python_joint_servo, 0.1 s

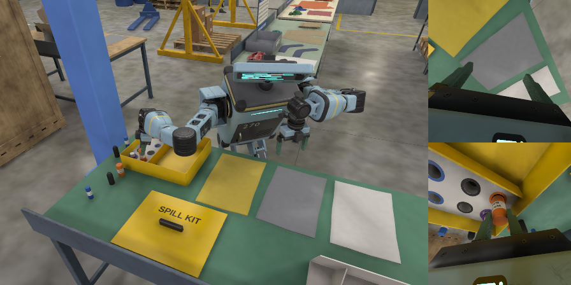R joints 124 31 88 132 104 82 103, 56 -630 111, 1 -30 -96, 100 4 0, 31. L joints 138 12 -85 97 -71 97 -94, 432 -7 247, 0 0 -100, 0 100 0, 110. Torso joints 371. Base. Camera 1257 -598 996, -77 23 -59, 29 96 -1
right.servo_j([2.172, 0.545, 1.538, 2.299, 1.816, 1.440, 1.795])
right.gripper.move(0.031)
left.servo_j([2.410, 0.217, -1.480, 1.688, -1.237, 1.687, -1.636])
left.gripper.move(0.110)
torso.move(0.371)
base.move(0.000, 0.000, 0.000)

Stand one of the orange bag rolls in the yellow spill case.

right.servo_j([2.165, 0.546, 1.564, 2.299, 1.836, 1.426, 1.790])
right.gripper.move(0.025)
